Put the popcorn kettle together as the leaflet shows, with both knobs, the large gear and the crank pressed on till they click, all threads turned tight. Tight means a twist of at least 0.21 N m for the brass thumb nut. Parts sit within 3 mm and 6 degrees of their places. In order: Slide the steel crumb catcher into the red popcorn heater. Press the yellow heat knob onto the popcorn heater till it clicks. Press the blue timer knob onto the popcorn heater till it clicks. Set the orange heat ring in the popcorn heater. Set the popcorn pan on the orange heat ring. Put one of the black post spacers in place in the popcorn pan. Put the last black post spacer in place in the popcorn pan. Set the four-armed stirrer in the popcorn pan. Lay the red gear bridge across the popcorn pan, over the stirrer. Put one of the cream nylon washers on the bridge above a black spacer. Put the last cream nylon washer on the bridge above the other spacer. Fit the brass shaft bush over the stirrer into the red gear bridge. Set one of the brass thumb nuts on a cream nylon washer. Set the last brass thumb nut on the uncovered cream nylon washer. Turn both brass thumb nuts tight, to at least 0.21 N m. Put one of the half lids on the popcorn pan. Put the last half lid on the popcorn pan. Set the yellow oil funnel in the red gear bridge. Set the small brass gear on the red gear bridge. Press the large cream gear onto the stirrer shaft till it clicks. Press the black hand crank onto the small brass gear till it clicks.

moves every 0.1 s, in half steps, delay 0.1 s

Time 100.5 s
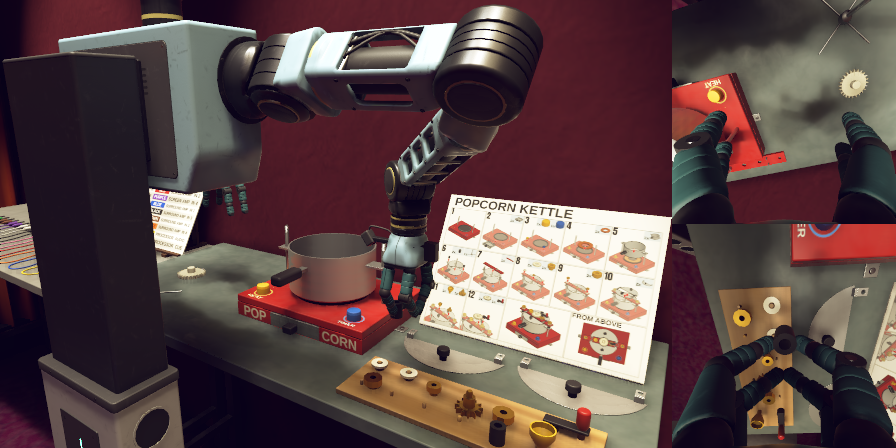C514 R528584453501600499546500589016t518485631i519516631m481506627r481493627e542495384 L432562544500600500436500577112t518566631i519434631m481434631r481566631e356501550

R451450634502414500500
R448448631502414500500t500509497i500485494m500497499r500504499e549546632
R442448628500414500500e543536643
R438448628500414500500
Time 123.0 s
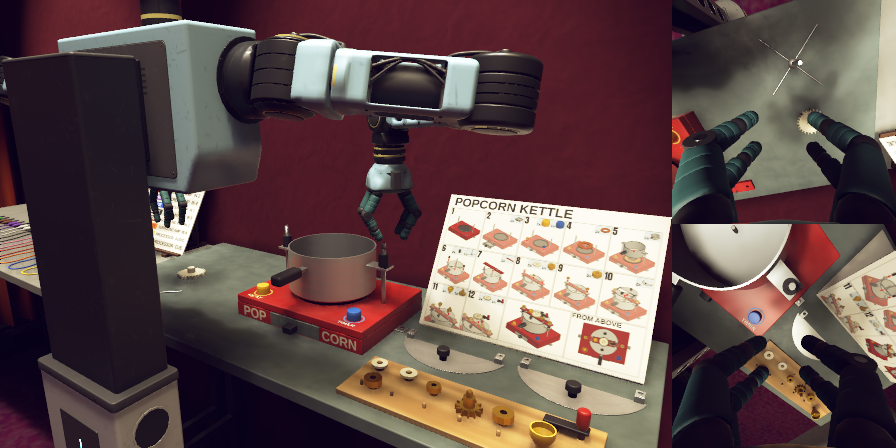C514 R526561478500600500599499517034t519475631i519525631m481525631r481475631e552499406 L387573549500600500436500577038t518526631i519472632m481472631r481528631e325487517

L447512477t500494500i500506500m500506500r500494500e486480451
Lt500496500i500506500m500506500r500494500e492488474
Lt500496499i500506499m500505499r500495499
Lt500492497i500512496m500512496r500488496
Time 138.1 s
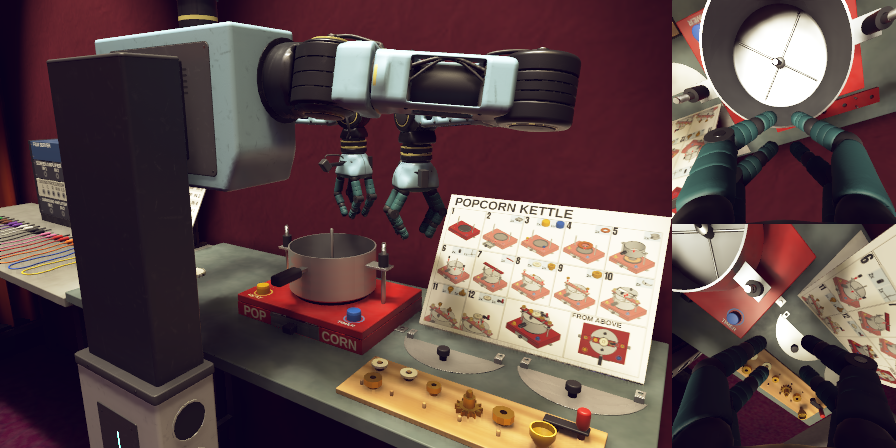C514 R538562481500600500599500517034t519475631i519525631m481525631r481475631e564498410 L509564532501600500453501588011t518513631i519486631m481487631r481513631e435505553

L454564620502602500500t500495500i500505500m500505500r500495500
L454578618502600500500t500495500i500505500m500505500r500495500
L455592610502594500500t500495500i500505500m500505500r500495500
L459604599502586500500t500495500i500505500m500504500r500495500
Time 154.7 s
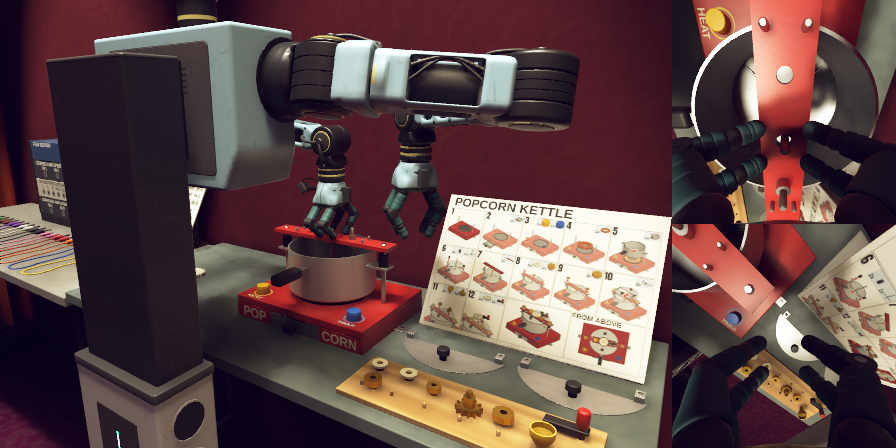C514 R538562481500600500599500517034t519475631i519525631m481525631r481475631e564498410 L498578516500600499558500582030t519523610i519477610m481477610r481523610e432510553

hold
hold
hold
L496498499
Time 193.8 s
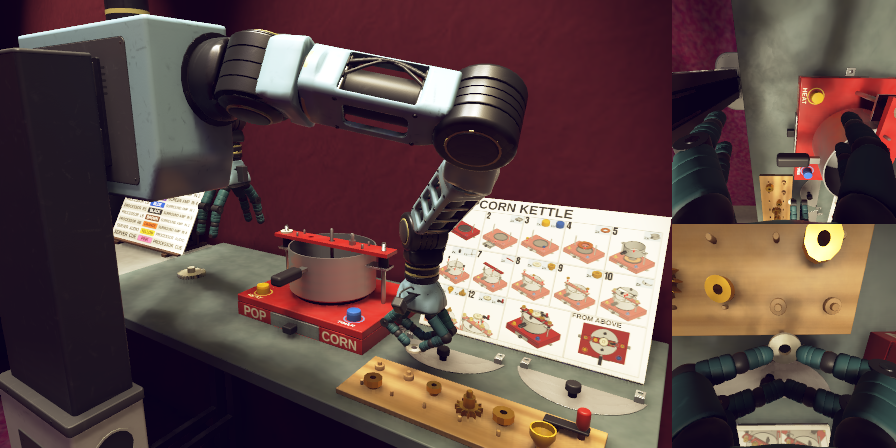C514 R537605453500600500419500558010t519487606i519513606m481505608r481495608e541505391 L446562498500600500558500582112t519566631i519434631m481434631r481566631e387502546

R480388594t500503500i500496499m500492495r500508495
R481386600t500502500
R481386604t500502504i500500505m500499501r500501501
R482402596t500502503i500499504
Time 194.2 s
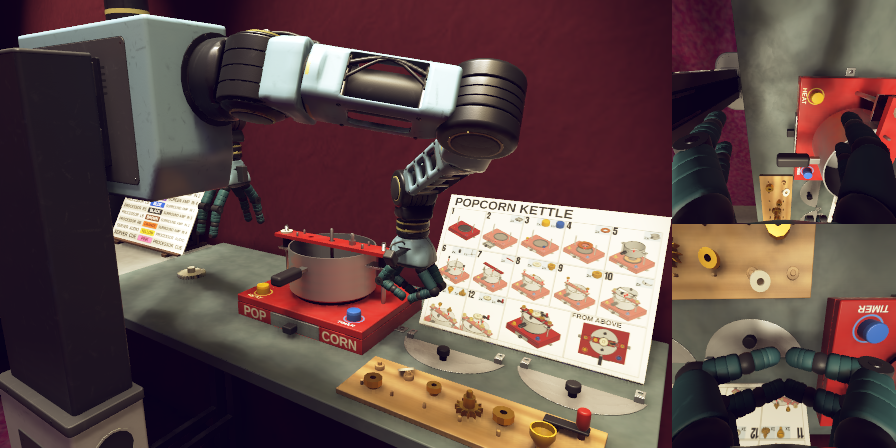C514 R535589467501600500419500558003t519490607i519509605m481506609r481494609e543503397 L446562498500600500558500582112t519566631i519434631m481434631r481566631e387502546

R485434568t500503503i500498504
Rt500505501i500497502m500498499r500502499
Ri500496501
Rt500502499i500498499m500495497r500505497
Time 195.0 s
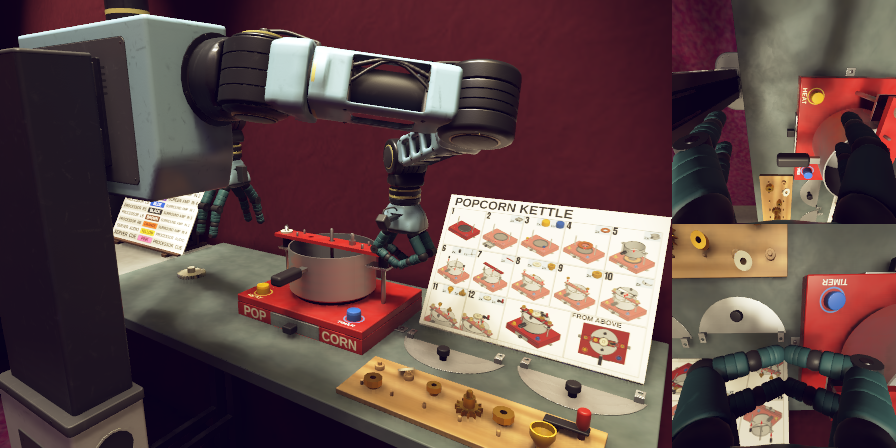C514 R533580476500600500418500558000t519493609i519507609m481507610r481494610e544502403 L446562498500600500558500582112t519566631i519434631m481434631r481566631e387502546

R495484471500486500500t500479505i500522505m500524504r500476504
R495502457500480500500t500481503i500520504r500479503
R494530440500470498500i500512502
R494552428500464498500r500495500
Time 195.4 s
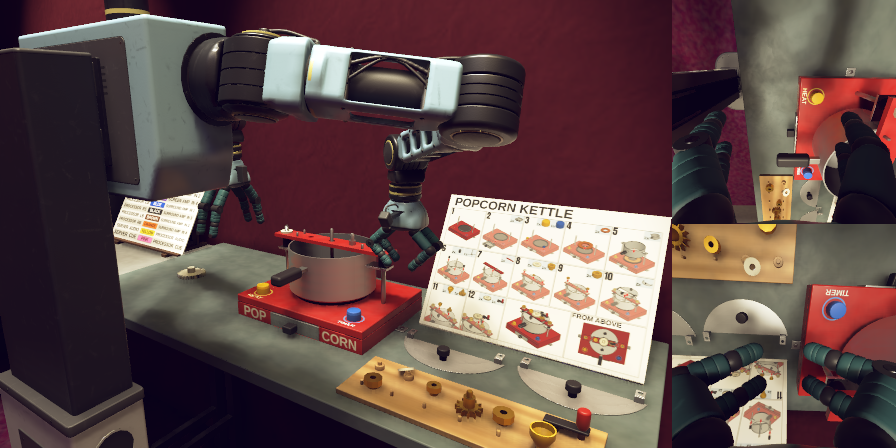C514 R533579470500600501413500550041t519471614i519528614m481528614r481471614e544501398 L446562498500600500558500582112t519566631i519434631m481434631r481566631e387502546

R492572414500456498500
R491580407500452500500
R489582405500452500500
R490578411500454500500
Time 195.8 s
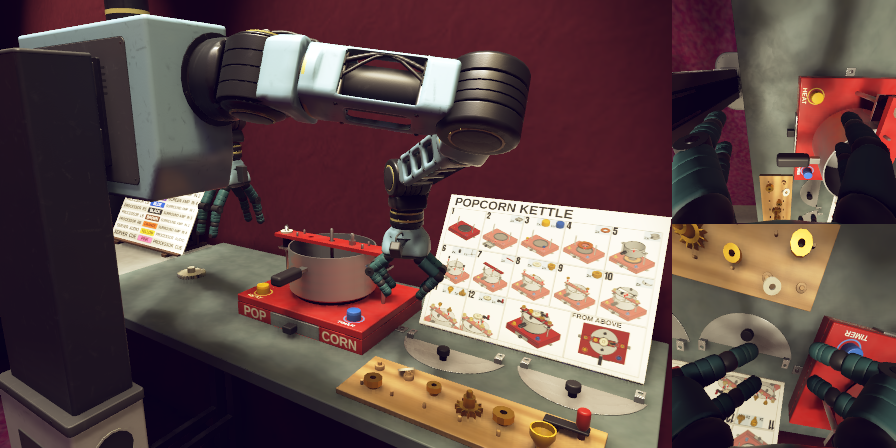C514 R532591457501600501404501528043t519470614i519530614m481530614r481470614e541502389 L446562498500600500558500582112t519566631i519434631m481434631r481566631e387502546

R492564426502462498500
R493550442502470498500
R494530463
hold
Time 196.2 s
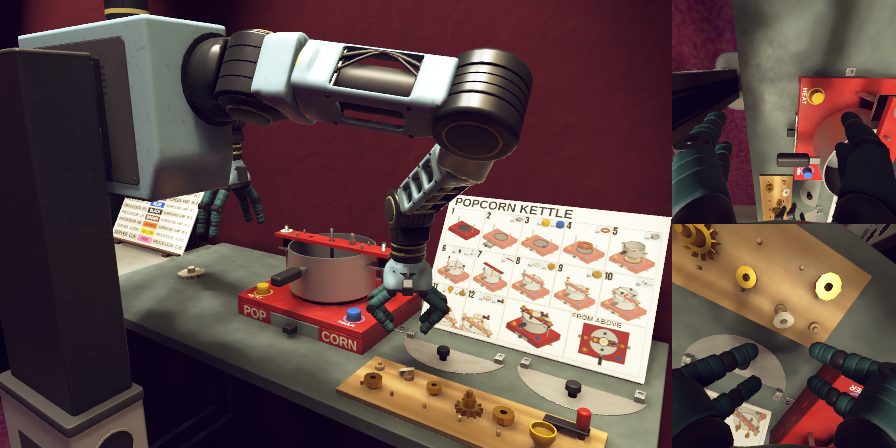C514 R531600447501600502400501509043t519470614i519530614m481530614r481470614e539502383 L446562498500600500558500582112t519566631i519434631m481434631r481566631e387502546

hold
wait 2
Rt500499501r500499501
Rt500494506i500506506m500506506r500494506
Rt500482514i500518514m500517514r500482514
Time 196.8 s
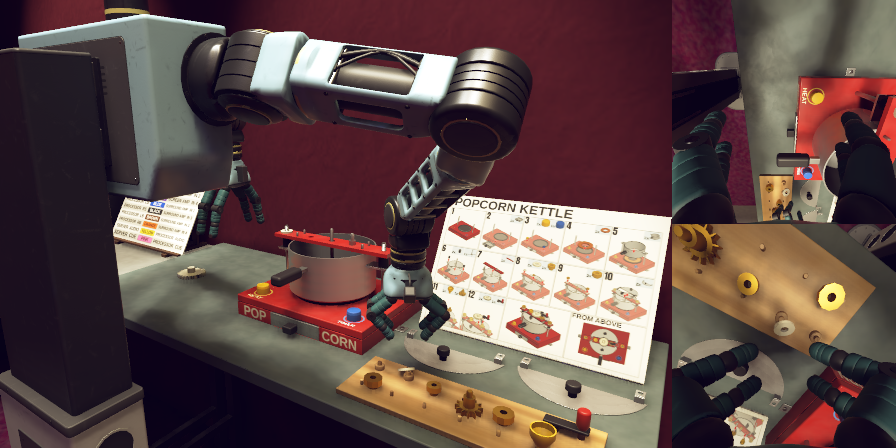C514 R531601446501600502400501509044t519470614i519530614m481530614r481470614e539502383 L446562498500600500558500582112t519566631i519434631m481434631r481566631e387502546

Rt500471516i500529516m500529516r500471516
Rt500472511i500526512m500525512r500475512
Ri500521505m500521505r500479505
Rt500492500
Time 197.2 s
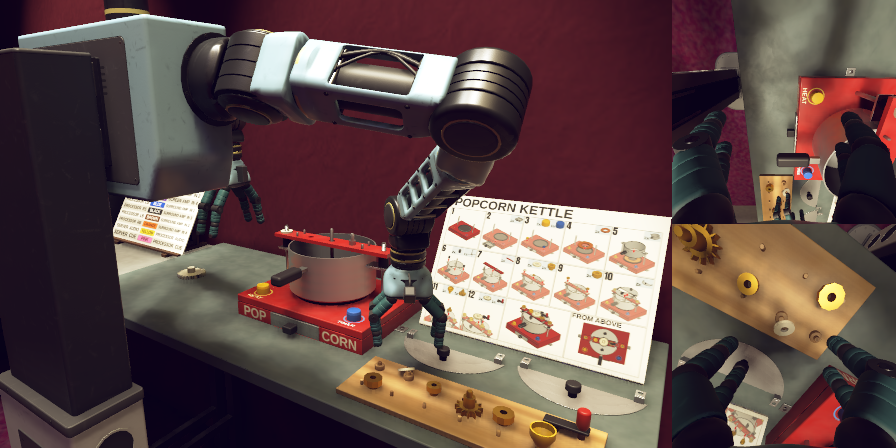C514 R531601446501600502400501509103t519439631i519558631m481558631r481442631e539502383 L446562498500600500558500582112t519566631i519434631m481434631r481566631e387502546

hold
hold
Rt500507500i500493500m500493500r500507500
Rt500512500i500488500m500488500r500512500
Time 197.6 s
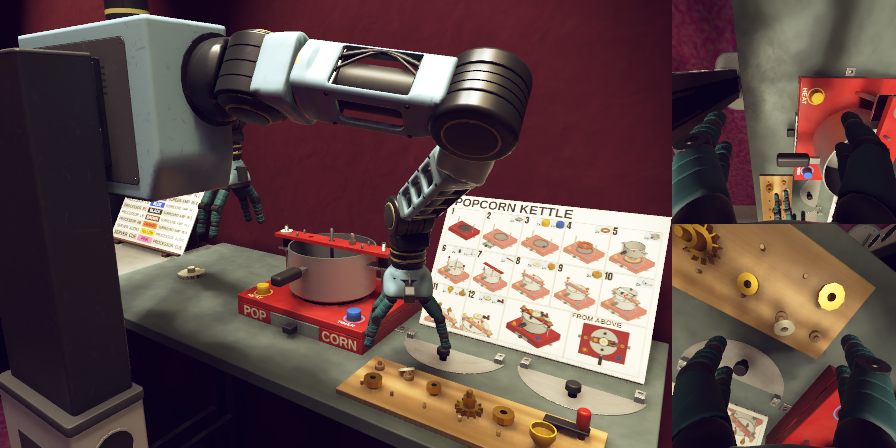C514 R531601446501600502400501509112t518436631i519565632m481565632r481435632e539502383 L446562498500600500558500582112t519566631i519434631m481434631r481566631e387502546

Rt500512500
Rt500511499i500490499m500490499r500510499
Rt500511499i500490499m500490499r500510499
Rt500512500i500490500m500489500r500511500
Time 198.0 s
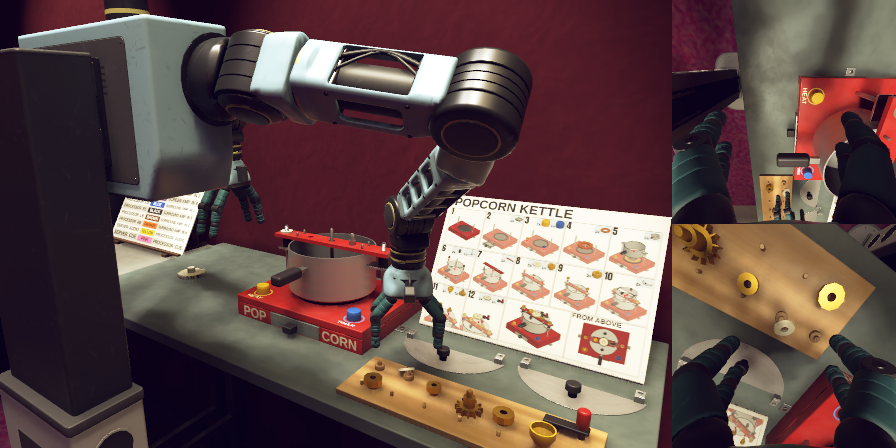C514 R531601446501600502400501509080t519453631i519549631m481549631r481450631e539502383 L446562498500600500558500582112t519566631i519434631m481434631r481566631e387502546

Rt500513500i500489500m500488500r500511500
Rt500513500i500488500m500488500r500512500
Rt500512500i500489500m500488500r500511500
Rt500505500i500489500m500488500r500511500
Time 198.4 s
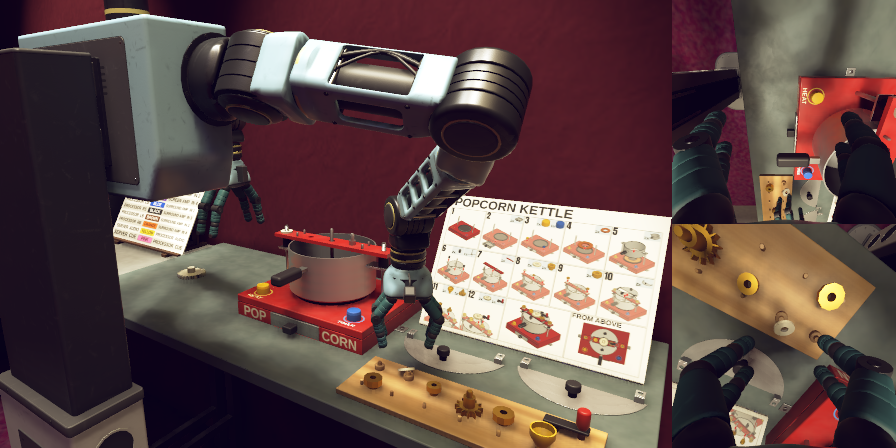C514 R531601446501600502400501509055t519467631i519538631m481538631r481462631e539502383 L446562498500600500558500582112t519566631i519434631m481434631r481566631e387502546

Rt500505500i500490500m500494500r500510500
Ri500495500m500495500r500505500
Rt500501500i500499500m500499500r500501500
Rt500506499i500491498m500489498r500509498
Rt500501500i500498500m500499500r500501500
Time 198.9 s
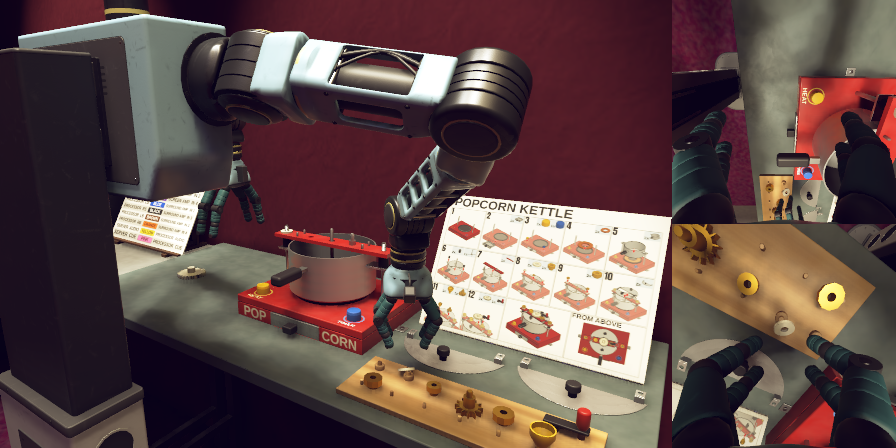C514 R531601446501600502400501509042t519472631i519530631m481529631r481470631e539502383 L446562498500600500558500582112t519566631i519434631m481434631r481566631e387502546

R498500500500498500500t500506499i500489498m500490498r500510498
R496502501500488502500t500498501i500502501m500502501r500499501
R494508501500474502500i500502500
R491520503499462504500m500504501r500496501
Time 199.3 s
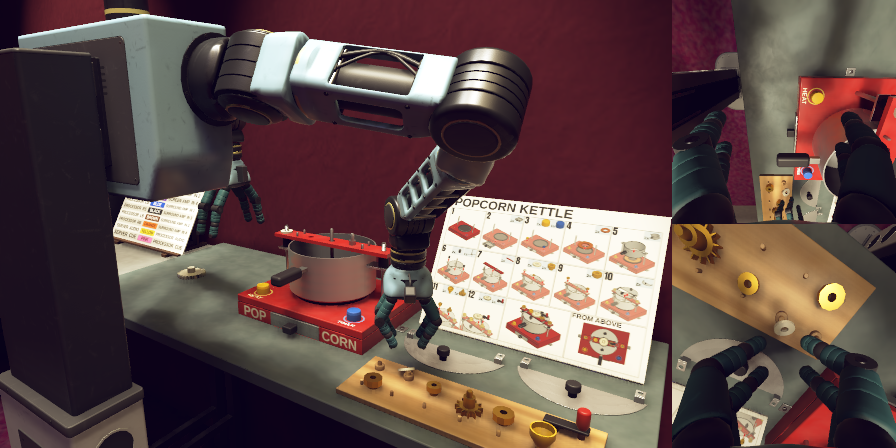C514 R531601446501600502400501506034t519474631i519525631m481525631r481475631e539502383 L446562498500600500558500582112t519566631i519434631m481434631r481566631e387502546

R491534503499456504500
R493546503499466504500i500501500
R496554501
R496550499
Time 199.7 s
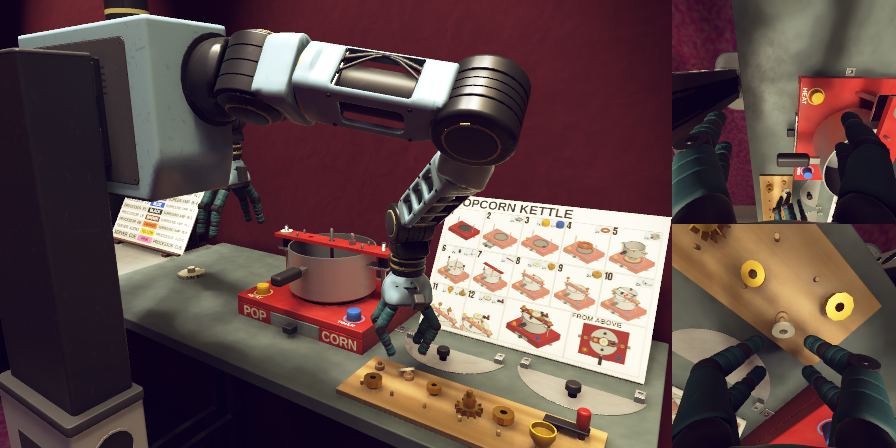C514 R530606447498600501401498486039t519472631i519528631m481528631r481472631e540505387 L446562498500600500558500582112t519566631i519434631m481434631r481566631e387502546

R496540499
R496526499
hold
hold
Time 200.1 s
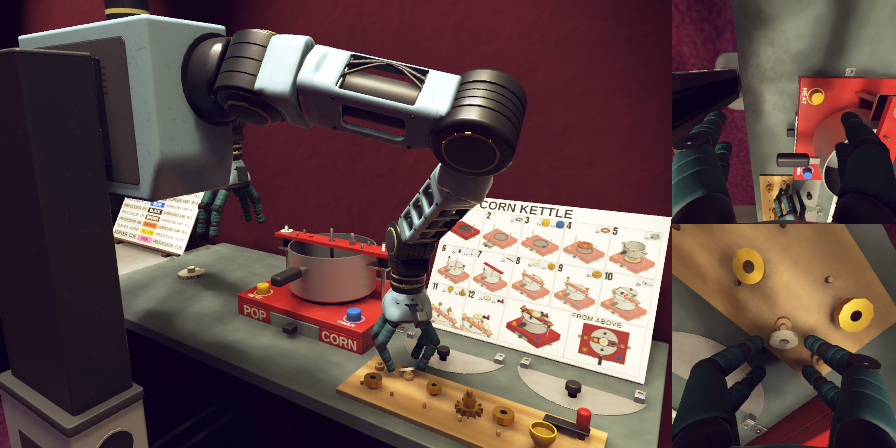C514 R530613447498600501401498484039t519472631i519528631m481528631r481472631e540507390 L446562498500600500558500582112t519566631i519434631m481434631r481566631e387502546

hold
hold
Rt500506500i500495500m500495500r500505500
R498498498500498500500
Rt500506500m500495500r500505500
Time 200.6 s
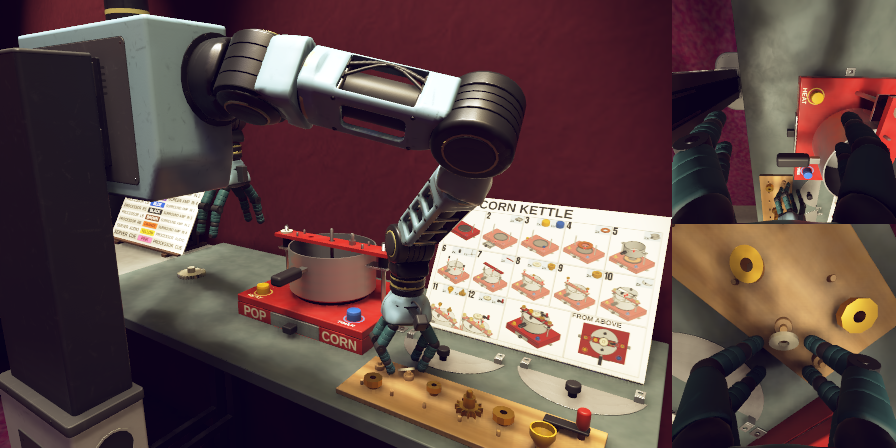C514 R530613447498600501401498484035t519475631i519526631m481526631r481474631e540507390 L446562498500600500558500582112t519566631i519434631m481434631r481566631e387502546

Rt500505500i500496500m500495500r500506500
Ri500496500m500495500r500505500
Rt500501500i500498501m500499500r500502500
Rt500504498i500495498m500495498r500505498
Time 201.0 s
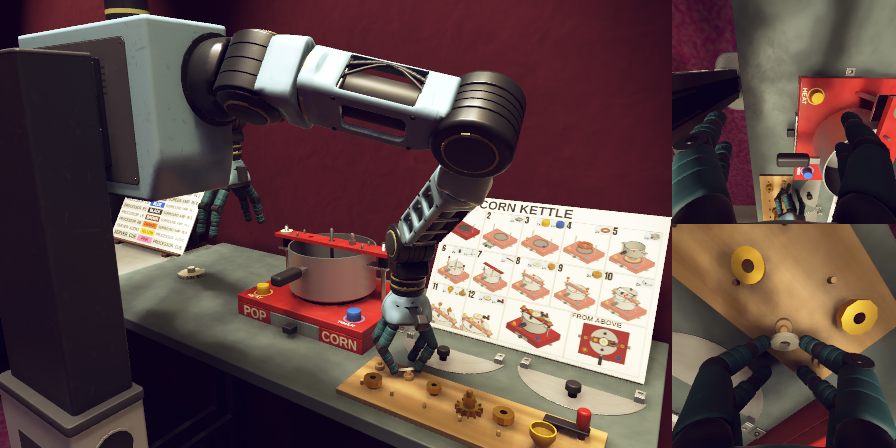C514 R530613447498600501401498483026t519480632i519522631m481520631r481480631e540507390 L446562498500600500558500582112t519566631i519434631m481434631r481566631e387502546

Rt500507497i500490497m500491497r500509497
Rt500509497i500487496m500488496r500511496
Rr500509497
Rt500509498i500486496m500493498r500506498
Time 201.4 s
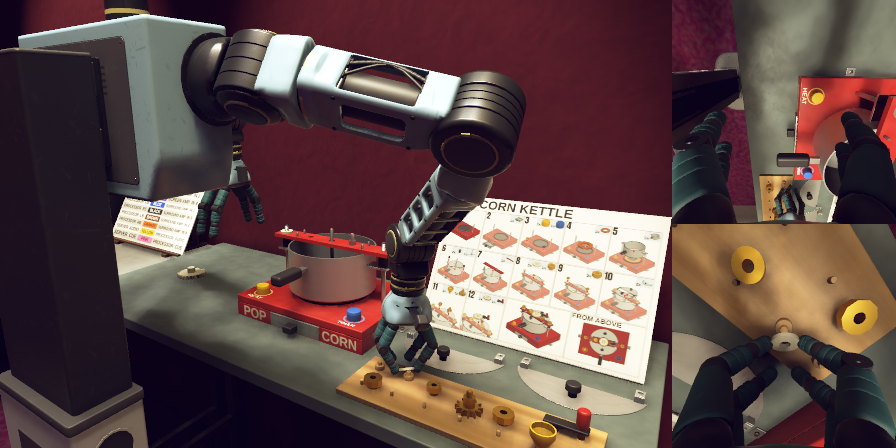C514 R530613447498600501401498483023t519482630i519521631m481510628r481490628e540507390 L446562498500600500558500582112t519566631i519434631m481434631r481566631e387502546

Rt500508498i500487496m500497499
R498496500t500507498i500489496m500501500r500500501
R498492500t500505499i500492498m500504502r500496502
R498488500t500504499i500494498m500506502r500494502
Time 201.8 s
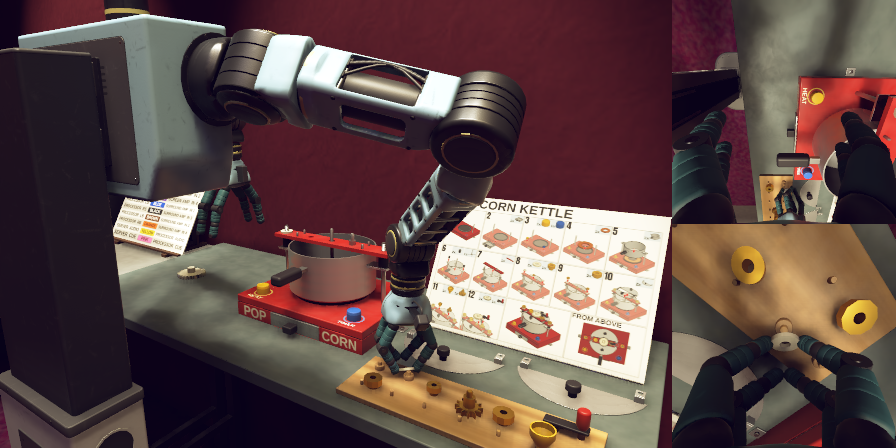C514 R530613447498600501401498483023t519482631i519521631m481509628r481491628e540507389 L446562498500600500558500582112t519566631i519434631m481434631r481566631e387502546

R496482499t500503500i500495499m500506503r500494502
R496476499t500502499i500496499m500506501r500494501
R496472499i500497499m500505501
R498466500t500502499r500496501
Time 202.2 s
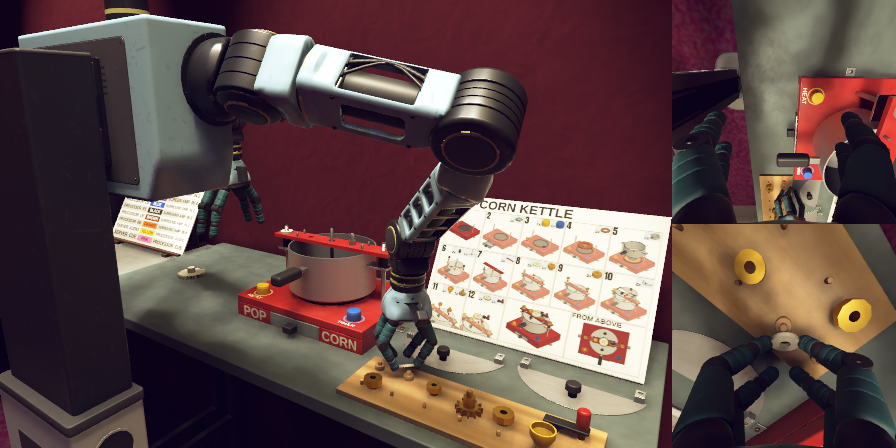C514 R530610447498600501401498483024t519481631i519522631m481516630r481484630e540506388 L446562498500600500558500582112t519566631i519434631m481434631r481566631e387502546

R498464500t500503499i500495499m500501500r500499500
R498464502t500506498i500489497m500494498r500506498
R498468500t500509498i500486496m500490497r500510497
R498478500t500509497
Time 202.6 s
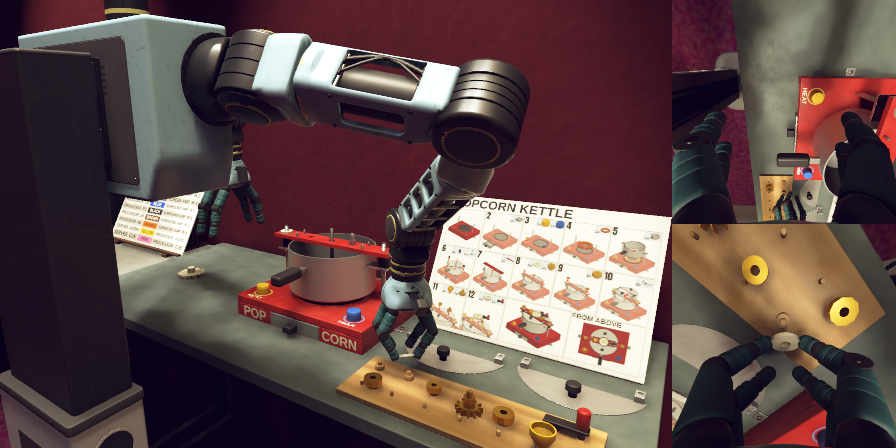C514 R530604447498600501401498483023t519482631i519521631m481513629r481487629e540503385 L446562498500600500558500582112t519566631i519434631m481434631r481566631e387502546

R498486500
Rt500506498i500489497m500501500r500499500
Rt500504499i500492498m500504502r500496502
Rt500503499i500494498m500506502r500494502
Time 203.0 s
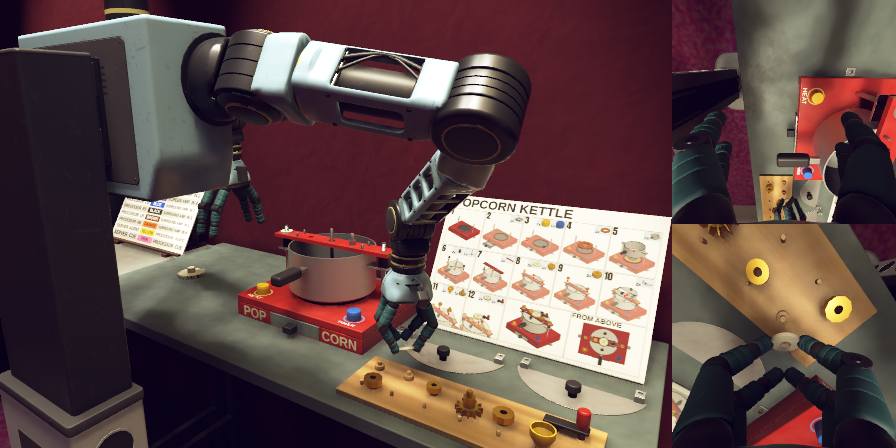C514 R530603447498600501401498483023t519482631i519521631m481508627r481491628e539503385 L446562498500600500558500582112t519566631i519434631m481434631r481566631e387502546

Rt500502500i500495499m500506502r500494502
R498496502i500496499m500506502r500494502
R496484513506502501500
R495470532510502502500m500502501r500498501
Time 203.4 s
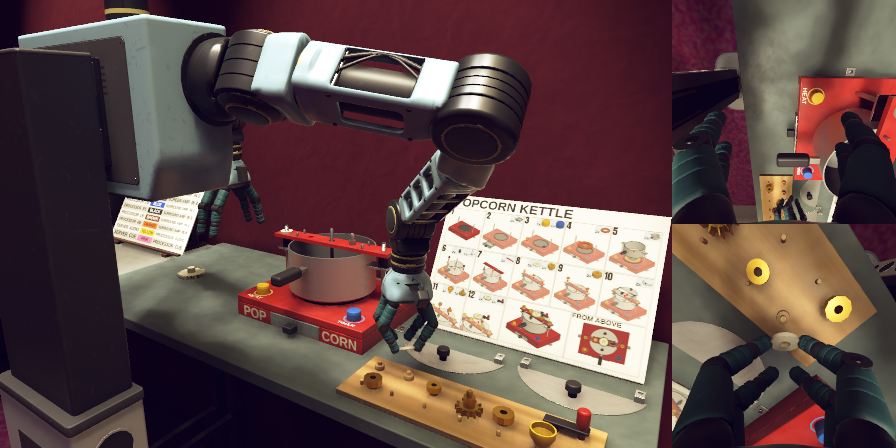C514 R530603447498600501401498483024t519481631i519521631m481515630r481485630e539503385 L446562498500600500558500582112t519566631i519434631m481434631r481566631e387502546

R493448556518500501500
R491430576524500502500
R489414591528500503500m500501500r500499500
R489406600532500505500t500502499i500497499
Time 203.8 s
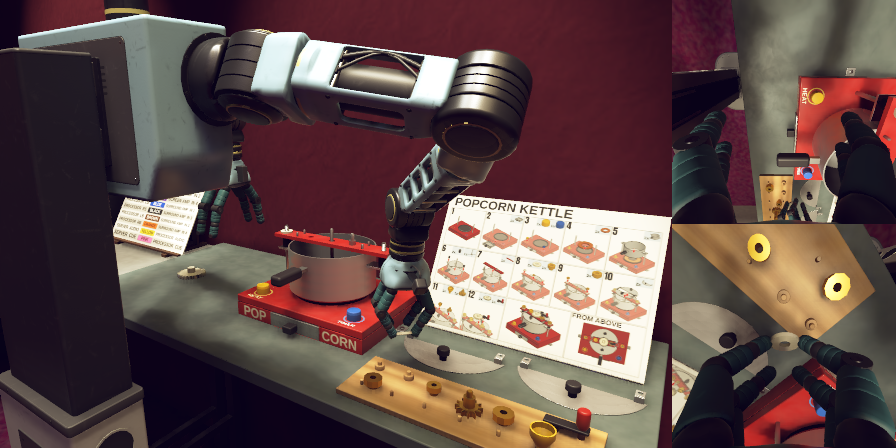C514 R529593457497599512401499483024t519481631i519521631m481516630r481484631e540501384 L446562498500600500558500582112t519566631i519434631m481434631r481566631e387502546

R489402604532500505500
R489400606534500506500e511482520
R488402609534500504500t500504499i500493498m500497499r500503499e512486526
R488406611536500504500t500507498i500489497m500493498r500507498
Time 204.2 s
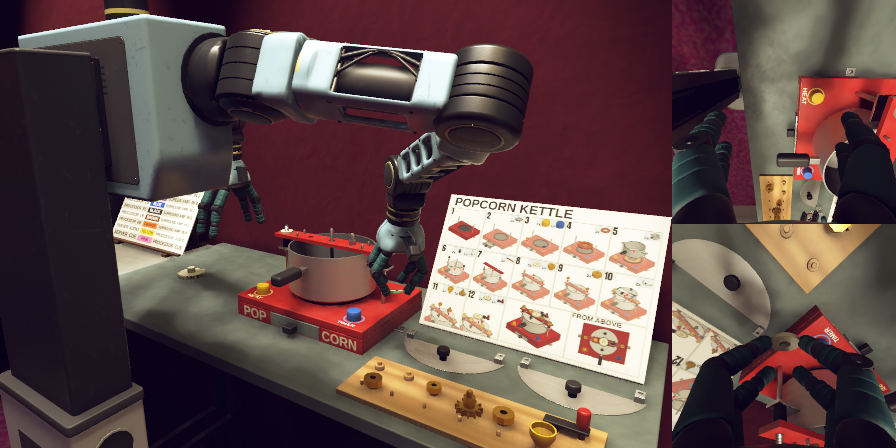C514 R528578474494596529401499483024t519481631i519522631m481517630r481483630e541499387 L446562498500600500558500582112t519566631i519434631m481434631r481566631e387502546

R488414611536500504500t500508498i500488496m500492497r500508497
R488424608534500504500t500507498i500489497m500495498r500505498
R490444596532500503500t500505499i500491498m500499500r500501500
R491466580526500504500t500504499i500493498m500503501r500497501
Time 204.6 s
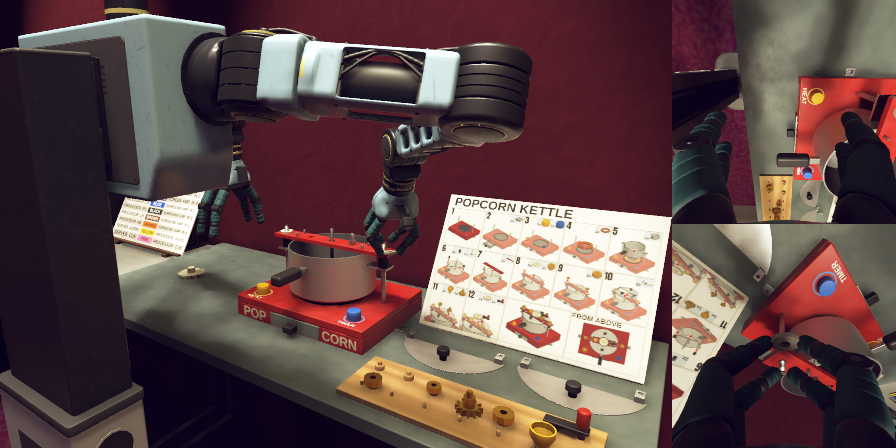C514 R526566491492589545401500483023t519482631i519521631m481510628r481490628e543499393 L446562498500600500558500582112t519566631i519434631m481434631r481566631e387502546

R492494558520500503500t500503500i500495499m500505502r500495502
R493514539514500502500i500496499m500505502
Rt500502499i500497499m500504501r500496501
R496512510m500503501r500497501
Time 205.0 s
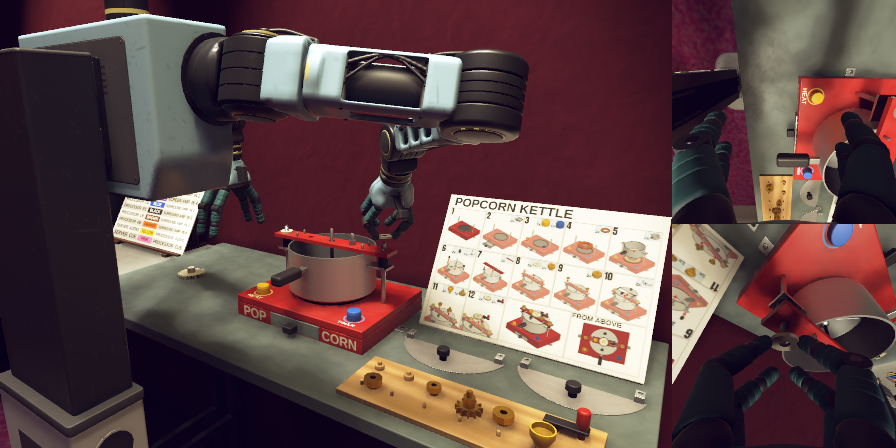C514 R525566499491585552401500483024t519481632i519521631m481515630r481486630e543500397 L446562498500600500558500582112t519566631i519434631m481434631r481566631e387502546

Rt500502499i500497499m500503500r500497500
Rm500502500
Rt500505499i500493498m500497499r500503499
Rt500507498i500489497m500492498r500507498
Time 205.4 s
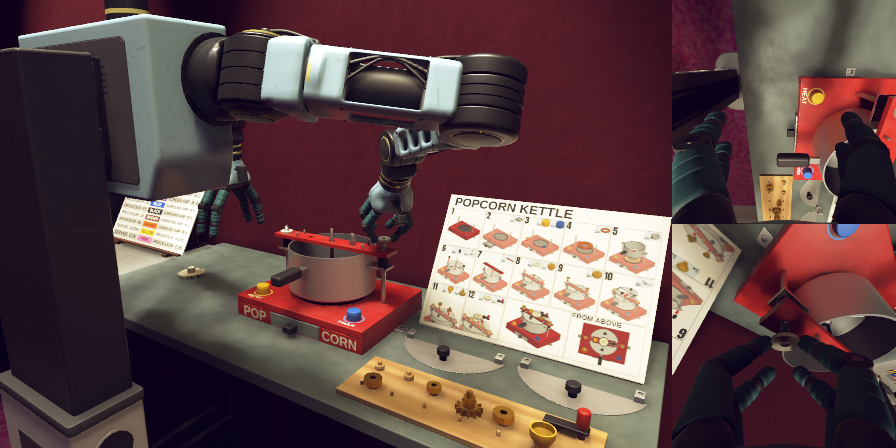C514 R525567500491584553401500483024t519481631i519522631m481517630r481483630e544501398 L446562498500600500558500582112t519566631i519434631m481434631r481566631e387502546

Rt500509497i500486496m500490497r500510497
R498500498502500498500t500508498i500487496m500493498r500507498
Rt500506498i500490497m500499499r500501499
R496504497t500504499i500493498m500504501r500496501
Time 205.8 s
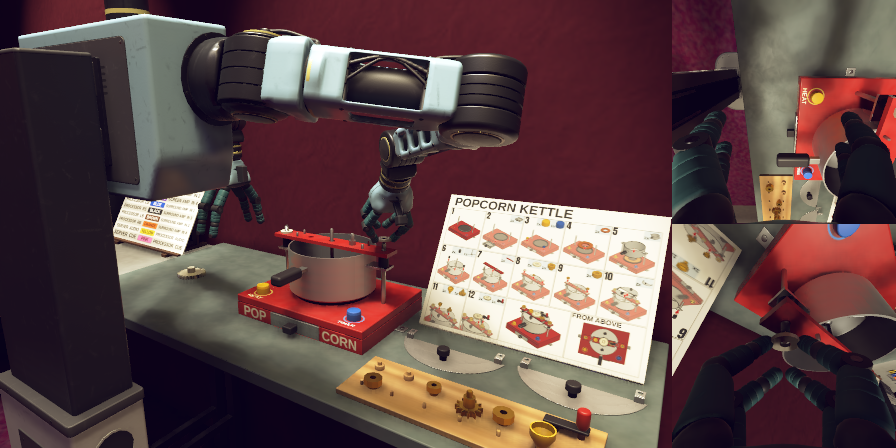C514 R525567500491584553401500483023t519482631i519521631m481509628r481491628e543501397 L446562498500600500558500582112t519566631i519434631m481434631r481566631e387502546

R496508499t500503499i500494499m500506502r500494502
R496512499t500502499i500495499m500506502r500494502
R498514500i500496499m500505502r500495502
Rt500502500i500496499
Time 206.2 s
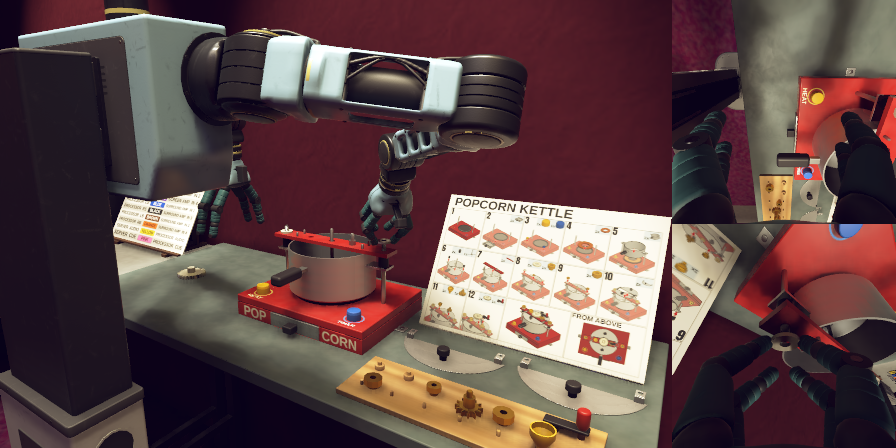C514 R525569500491584554401500483024t519481631i519521631m481515630r481485630e543501398 L446562498500600500558500582112t519566631i519434631m481434631r481566631e387502546

Rt500504499i500493498m500499500r500501500
Rt500506498i500490497m500496498r500504498
Rt500505499i500491498m500496499r500504499
Rt500504499i500493498m500499499r500501499
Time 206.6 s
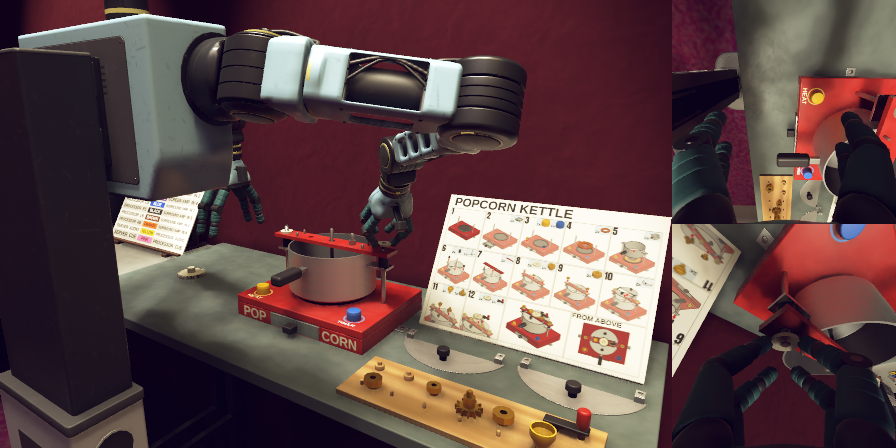C514 R525570500491584554401500483023t519482631i519521631m481513629r481487629e543502398 L446562498500600500558500582112t519566631i519434631m481434631r481566631e387502546

Rm500501500r500499500
R498500500t500503500i500495499m500503501r500497501
R498506500t500502499i500496499m500503501r500497501
R496512499
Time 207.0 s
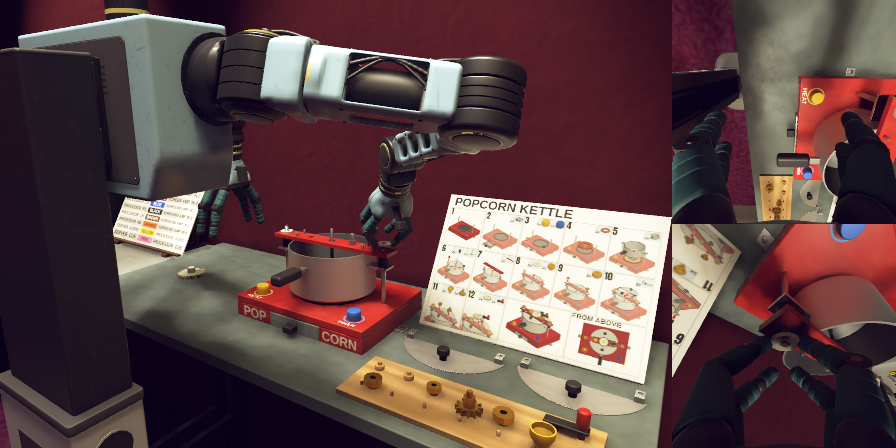C514 R525570500491584554401500483024t519481631i519522631m481515630r481485630e543502398 L446562498500600500558500582112t519566631i519434631m481434631r481566631e387502546

R496512499t500502499i500496499m500502501r500498501
Rt500503499i500495498m500501500r500499500
Rt500506499i500491498m500496499r500504499
R498504500t500508498i500488497m500493498r500507498
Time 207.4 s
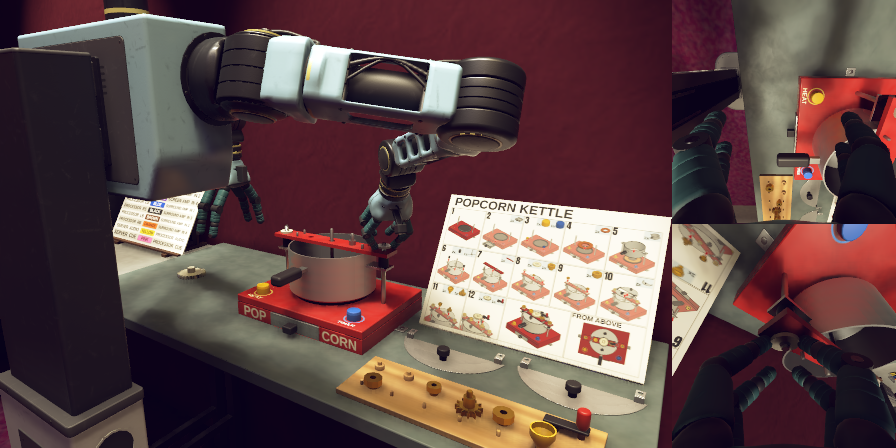C514 R525571500491584554401501483024t518481631i519521631m481516630r481484630e543502398 L446562498500600500558500582112t519566631i519434631m481434631r481566631e387502546

Ri500487496m500492497r500508497
Rt500507498i500489497m500496499r500504499
Rt500504499i500493498m500501500r500499500
Rt500501500i500498500m500502501r500498501
Rt500499500i500501500m500503501r500497501
Rt500497500i500503500m500505501r500495501
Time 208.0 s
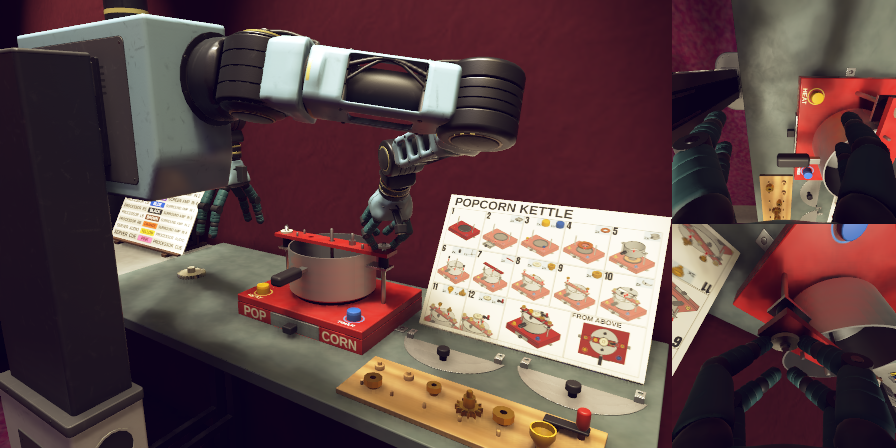C514 R525571500491584554401500483024t518481631i519521631m481511629r481489629e543502398 L446562498500600500558500582112t519566631i519434631m481434631r481566631e387502546

Rt500495500i500506500m500507501r500493501
Rt500490500i500511500m500513501r500487501
Rt501489500i500512500m500512501r500488501
Rt501490500i500512501m500510501r500490501
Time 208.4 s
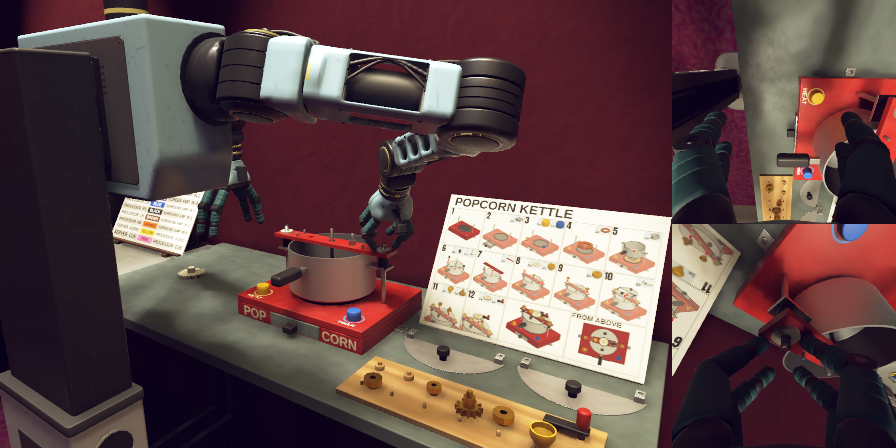C514 R525571500491584554401501483038t518473631i519527630m481522630r481478630e543502398 L446562498500600500558500582112t519566631i519434631m481434631r481566631e387502546

Rt500497500i500510501m500506501
R496502499500500498500t500501500i500509501r500497501
Rt500503500
Ri500504501
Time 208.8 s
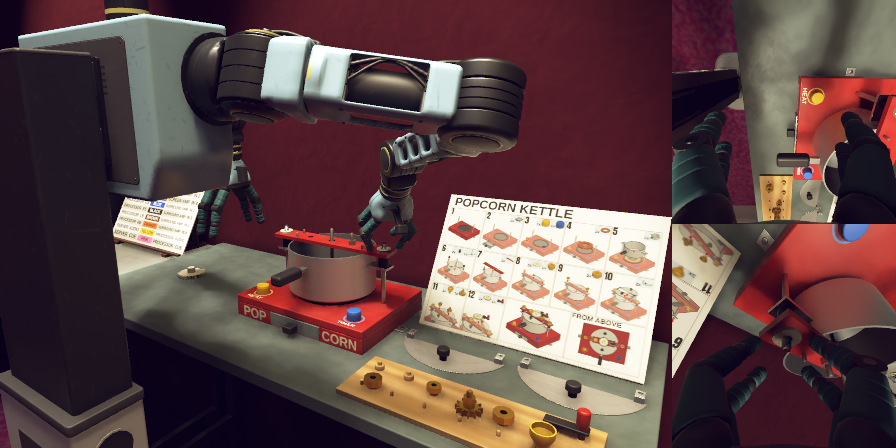C514 R525572500491584554401501483049t519471631i519536631m481527631r481472631e543502398 L446562498500600500558500582112t519566631i519434631m481434631r481566631e387502546

Ri500496500
R497492495
R499474492500502502500
R501462484498504502500i500495500
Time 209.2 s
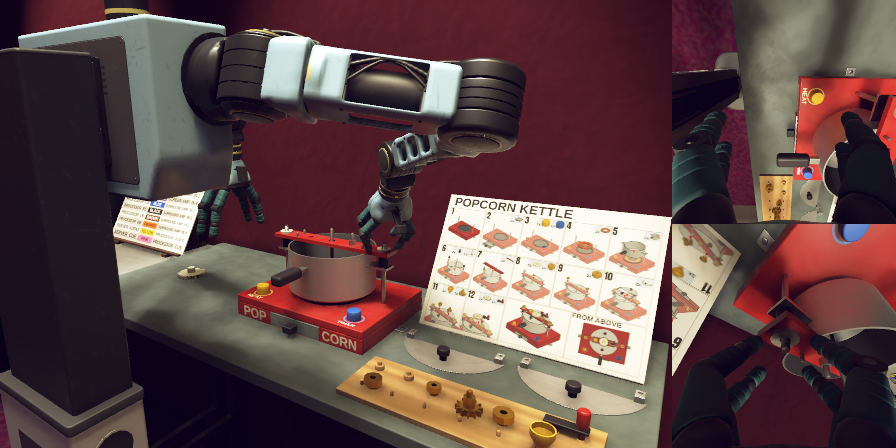C514 R525570499492584554401501483045t519472631i519533631m481527631r481472631e543502398 L446562498500600500558500582112t519566631i519434631m481434631r481566631e387502546

R505464470493508505500i500495500
R510482451487514506500t500505499i500493499m500493498r500507498
R516506428480520509500t500500501i500497500m500501500r500499500
R522530404474528510500t500499500r500499500
